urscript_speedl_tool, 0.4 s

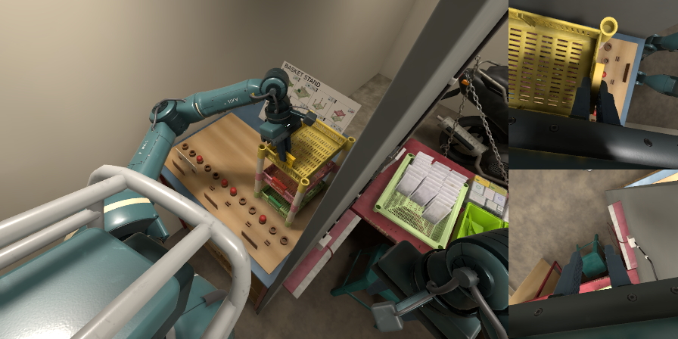R 232 425 54, 0 100 0, -59 0 81, 32. L 117 540 435, 24 94 -25, -73 1 -69, 9. Base. Camera 897, 4 82 58, 100 -5 0

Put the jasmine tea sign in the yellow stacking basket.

speedl(in_tool([0.000, 0.000, 0.000, 0.00, 0.00, 0.00]), a=5) # right
rq_move(182) # right
speedl(in_tool([-0.008, -0.006, 0.024, 0.00, 0.00, 0.00]), a=5) # left
rq_move(255) # left
set_base([0.000, 0.000, 0.000])
